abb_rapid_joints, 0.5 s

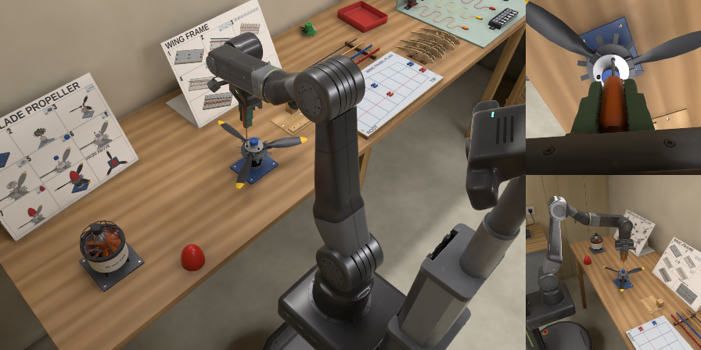R joints 5 24 77 0 79 101, 529 -106 201, 0 0 -100, 96 -28 0, 20. Torso joints 412. Base. Camera -211 548 1068, 48 -47 -75, -70 -72 0
MoveAbsJ [5.0,24.3,76.9,0.3,78.5,101.3], vmax, fine, tool0;
g_MoveTo 20.0;
Set_torso [412.1];
Set_base [0.0,0.0,0.0];

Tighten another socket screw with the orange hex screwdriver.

MoveAbsJ [5.0,24.2,77.1,0.1,78.6,33.3], vmax, fine, tool0;
g_MoveTo 0.0;
